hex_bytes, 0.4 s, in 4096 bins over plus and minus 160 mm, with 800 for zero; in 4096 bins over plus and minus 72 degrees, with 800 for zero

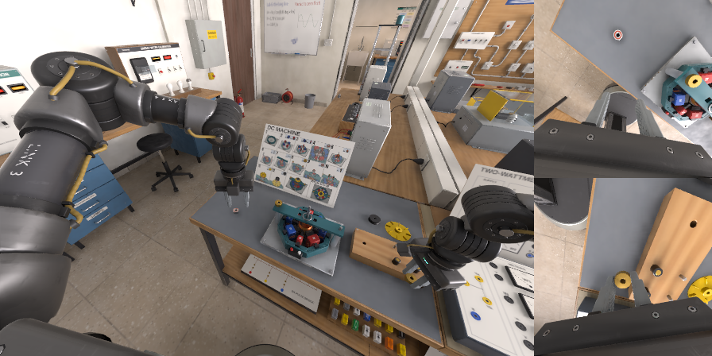R 414 544 203, 0 100 0, -5 0 100, 26. L -96 443 397, 0 100 -1, 100 0 0, 44. Base. Camera 631, 0 65 76, 100 0 0

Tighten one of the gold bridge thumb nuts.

AF0ACF6378017FB74BFFF934BF68597F680B4B9987800800800
